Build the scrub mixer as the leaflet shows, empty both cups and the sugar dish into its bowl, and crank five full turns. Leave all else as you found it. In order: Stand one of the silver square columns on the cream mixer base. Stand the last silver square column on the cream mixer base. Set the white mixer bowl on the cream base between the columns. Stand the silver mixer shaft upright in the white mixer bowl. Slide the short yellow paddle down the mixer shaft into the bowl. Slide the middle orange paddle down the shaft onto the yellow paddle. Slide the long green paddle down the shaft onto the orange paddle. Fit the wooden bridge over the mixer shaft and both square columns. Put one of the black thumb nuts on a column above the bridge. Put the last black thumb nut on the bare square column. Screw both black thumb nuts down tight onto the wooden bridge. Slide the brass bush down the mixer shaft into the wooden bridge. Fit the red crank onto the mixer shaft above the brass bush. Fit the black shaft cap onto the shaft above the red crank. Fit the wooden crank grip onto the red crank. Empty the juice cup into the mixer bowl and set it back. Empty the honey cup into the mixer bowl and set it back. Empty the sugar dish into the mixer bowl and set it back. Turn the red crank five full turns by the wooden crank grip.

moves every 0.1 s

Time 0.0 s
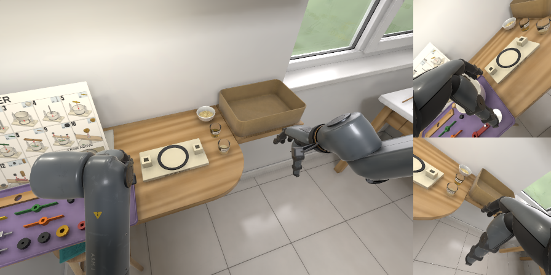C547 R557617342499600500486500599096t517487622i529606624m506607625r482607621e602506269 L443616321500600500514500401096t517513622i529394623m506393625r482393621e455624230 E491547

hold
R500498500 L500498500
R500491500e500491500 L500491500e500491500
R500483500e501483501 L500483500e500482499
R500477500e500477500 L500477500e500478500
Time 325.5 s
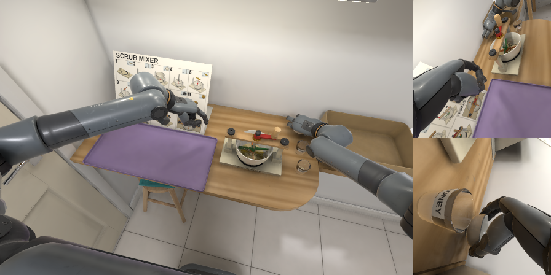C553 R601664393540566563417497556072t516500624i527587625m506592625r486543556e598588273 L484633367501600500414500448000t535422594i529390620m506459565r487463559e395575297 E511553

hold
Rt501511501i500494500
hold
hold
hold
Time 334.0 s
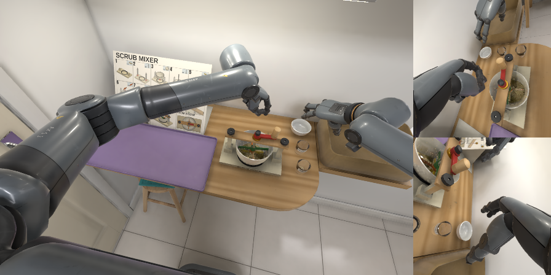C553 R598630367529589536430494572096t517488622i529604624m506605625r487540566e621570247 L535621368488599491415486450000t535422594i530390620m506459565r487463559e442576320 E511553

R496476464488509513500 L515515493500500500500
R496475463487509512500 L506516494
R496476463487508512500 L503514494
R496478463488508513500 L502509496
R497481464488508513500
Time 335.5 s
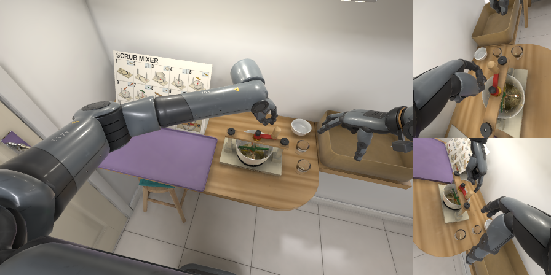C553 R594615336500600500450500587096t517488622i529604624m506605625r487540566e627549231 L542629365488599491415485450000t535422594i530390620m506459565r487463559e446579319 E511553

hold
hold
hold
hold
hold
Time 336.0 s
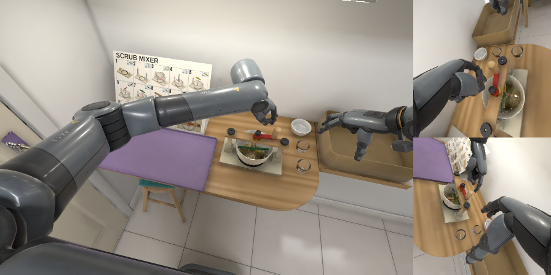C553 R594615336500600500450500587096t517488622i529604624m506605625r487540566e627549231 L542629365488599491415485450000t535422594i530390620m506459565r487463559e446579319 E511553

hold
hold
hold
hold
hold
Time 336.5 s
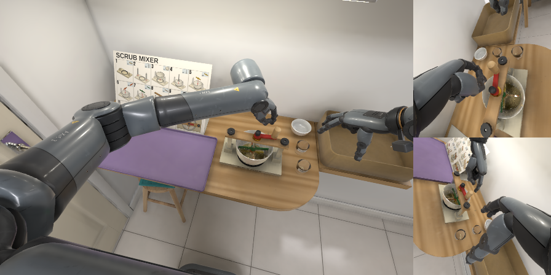C553 R594615336500600500450500587096t517488622i529604624m506605625r487540566e627549231 L542629365488599491415485450000t535422594i530390620m506459565r487463559e446579319 E511553

hold
hold
hold
hold
hold
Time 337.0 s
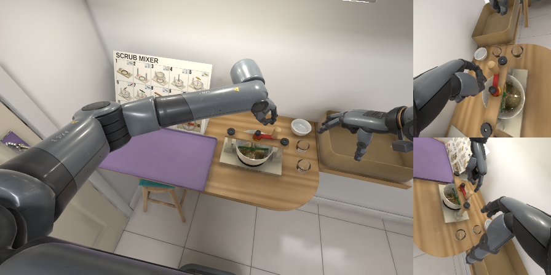C553 R594615336500600500450500587096t517488622i529604624m506605625r487540566e627549230 L542629365488599491415485450000t535422594i530390620m506459565r487463559e446579319 E511553

hold
hold
hold
hold
hold
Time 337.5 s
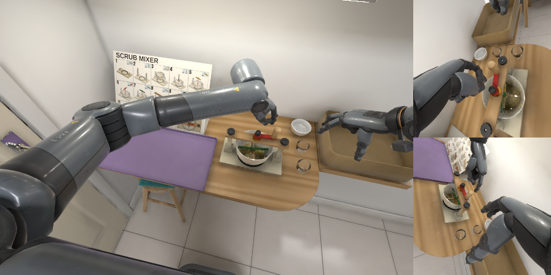C553 R594615336500600500450500587096t517488622i529604624m506605625r487540566e627549230 L542629365488599491415485450000t535422594i530390620m506459565r487463559e446579319 E511553

hold
hold
hold
hold
hold
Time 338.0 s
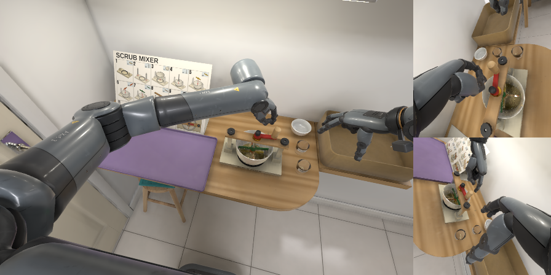C553 R594615336500600500450500587096t517488622i529604624m506605625r487540566e627549230 L542629365488599491415485450000t535422594i530390620m506459565r487463559e446579319 E511553

hold
hold
hold
hold
hold
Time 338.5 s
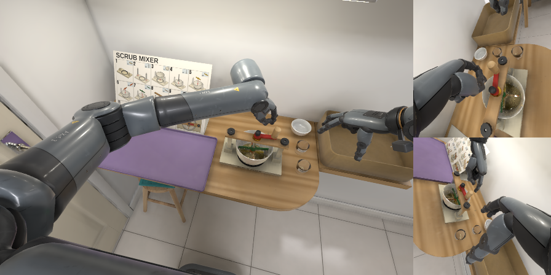C553 R594615336500600500450500587096t517488622i529604624m506605625r487540566e627549230 L542629365488599491415485450000t535422594i530390620m506459565r487463559e446579319 E511553

hold
hold
hold
hold
hold
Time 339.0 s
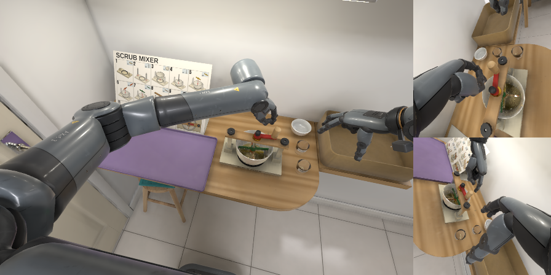C553 R594615336500600500450500587096t517488622i529604624m506605625r487540566e627549230 L542629365488599491415485450000t535422594i530390620m506459565r487463559e446579319 E511553

hold
hold
hold
L505499493501500499500
L510499483
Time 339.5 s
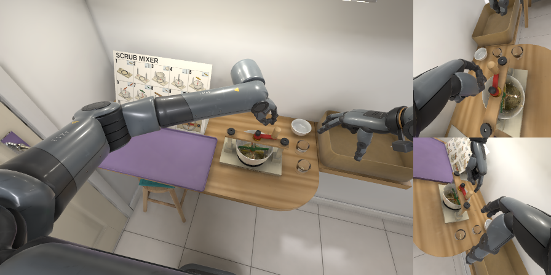C553 R594615336500600500450500587096t517488622i529604624m506605625r487540566e627549230 L543629364489599491415486450000t535422594i530390620m506459565r487463559e446579319 E511553

L508500471501500499500
L501500463
L490499462
L480499465
L471500472e467503493
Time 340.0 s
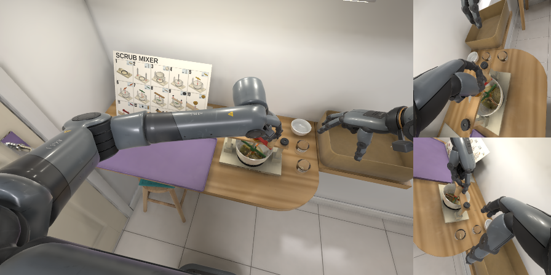C553 R594615336500600500450500587096t517488622i529604624m506605625r487540566e626549231 L541629346490599493415487449000t535422594i530390620m506459565r487463559e437584316 E511553

L465501481
L462501492
L461500502
L463500513
L467500523
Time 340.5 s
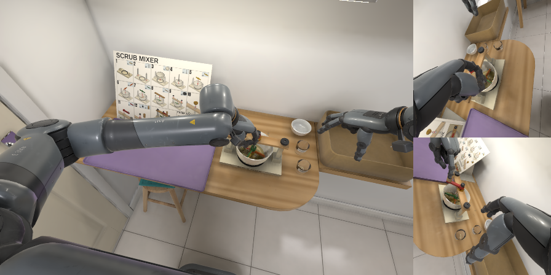C553 R594615336500600500450500587096t517488622i529604624m506605625r487540566e627549231 L521629344490599493415487450000t535422594i530390620m506459565r487463559e418583311 E511553

L475500532
L485500537
R501500500 L497500540
L507500539
L518499535
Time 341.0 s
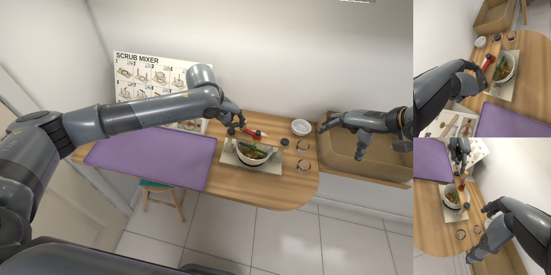C553 R594615336500600500450500587096t517488622i529604624m506605625r487540566e627549230 L515629363489599492415487450000t535422594i530390620m506459565r487463559e420579313 E511553

L526499530500500500500
L533500521
L538500511
L540500499
L539499489e529498504
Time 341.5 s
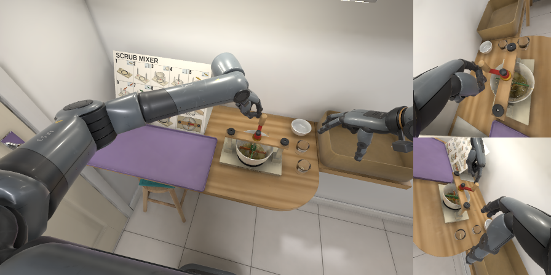C553 R594615336500600500450500587096t517488622i529604624m506605625r487540566e626549230 L533629372489599491415486450000t535422594i529391620m506459565r487463559e440578319 E511553

L533499479501500500500
L526499471
L517500463
L507500460
L495500461
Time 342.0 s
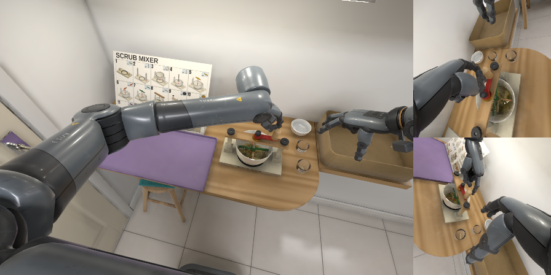C553 R594615336500600500450500587096t517488622i529604624m506605625r487540566e626549230 L545629356489599492415486450000t535422594i529390620m506459565r487463559e444580318 E511553

L485500463
L475500469
L467500476
L462500487e462498491
L460501497e462494491
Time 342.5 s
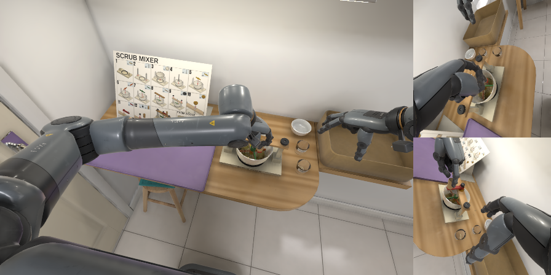C553 R594615336500600500450500587096t517488622i529604624m506605625r487540566e627549231 L531629341489599493415487450000t535422594i530390620m506459565r487463559e427584314 E511553

L462501509
L465500519
L472499528
L480500534
L491500538
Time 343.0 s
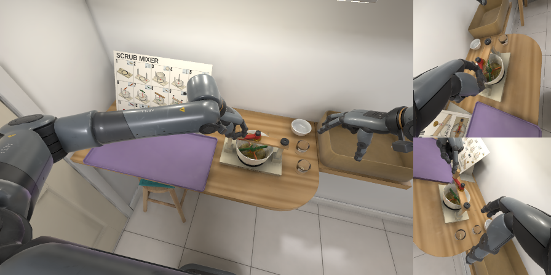C553 R594615336500600500450500587096t517488622i529604624m506605625r487540566e627549231 L515629352489599492414487450000t535422594i530390620m506459565r487463559e415579311 E511553

L501500540
L513500538
L523500533
L531500525
L537499516
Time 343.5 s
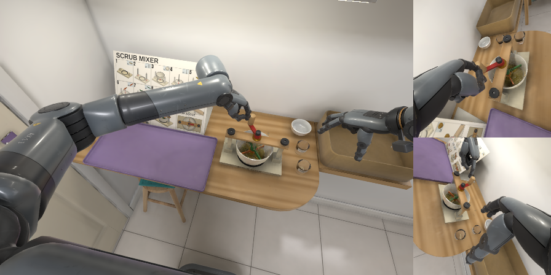C553 R594615336500600500450500587096t517488622i529604624m506605625r487540566e627549230 L523629371489599491415486450000t535422594i529390620m506459565r487463559e430577317 E511553

L539499505
L539499494
L536500483e523499502
L530500474
L521499466
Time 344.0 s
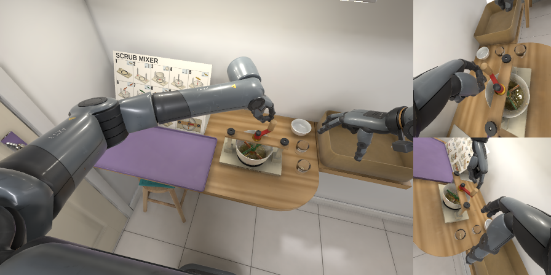C553 R594615336500600500450500587096t517488622i529604624m506605625r487540566e626549230 L542629366489599492415486450000t535422594i529390620m506459565r487463559e445577320 E511553

L512500461
L500500460
L489500462
L479500466
L471500472
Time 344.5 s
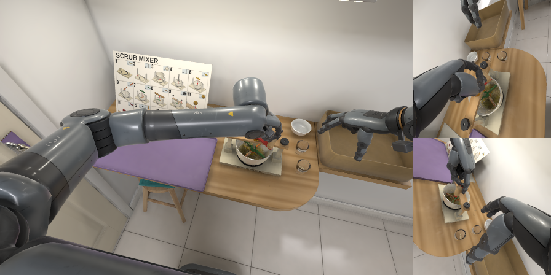C553 R594615336500600500450500587096t517488622i529604624m506605625r487540566e626549230 L541629346489599492415487450000t535422594i530390620m506459565r487463559e437582317 E511553

L465500482
L461500492
L460500504
L463500514e469489493
L469500524e478487496
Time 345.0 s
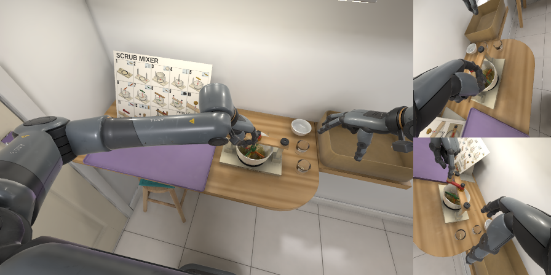C553 R594615336500600500450500587096t517488622i529604624m506605625r487540566e627549231 L521629344489599493415487450000t535422594i530390620m506459565r487463559e418581312 E511553

L476500531e487489499
L485501529e496492502
L493500524
L498500513
L500500504
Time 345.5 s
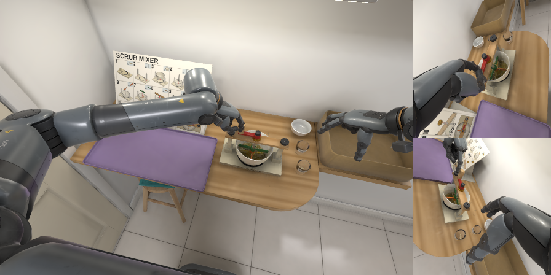C553 R594615336500600500450500587096t517488622i529604624m506605625r487540566e627549230 L513629357489599492415487450000t535422594i530390620m506459565r487463559e415577312 E511553

hold
hold
hold
L502500509
L504500520
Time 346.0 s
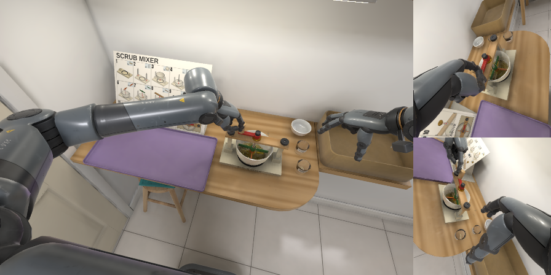C553 R594615336500600500450500587096t517488622i529604624m506605625r487540566e627549231 L514629358489599492414487450000t535422594i529390620m506459565r487463559e416577313 E511553

L511500528
L520500531
L529499527
L535499519
L539500508
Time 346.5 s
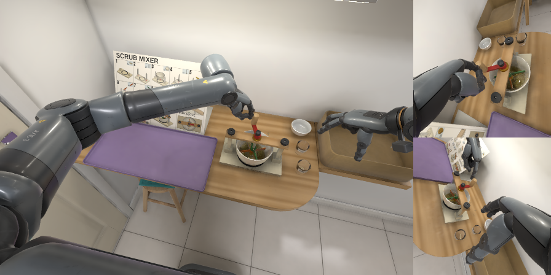C553 R594615336500600500450500587096t517488622i529604624m506605625r487540566e627549230 L526629372489599491415486450000t535422594i529391620m506459565r487463559e433576319 E511553

L540499497
L537499485
L532500476
L523500468e507503499
L514499463
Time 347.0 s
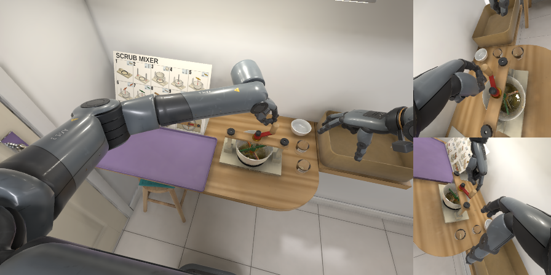C553 R594615336500600500450500587096t517488622i529604624m506605625r487540566e626549230 L544629363489599492415486450000t535422594i529390620m506459565r487463559e445577320 E511553

L502500461
L493500461
L482500464
L473500470
L466500479
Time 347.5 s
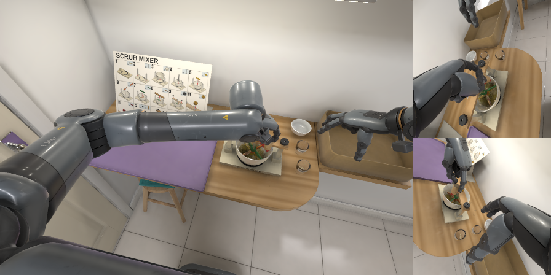C553 R594615336500600500450500587096t517488622i529604624m506605625r487540566e626549230 L538629344489599493415487450000t535422594i530390620m506459565r487463559e434582316 E511553

L461500489
L460501501
L462500512
L467500522e475487495
L474500530
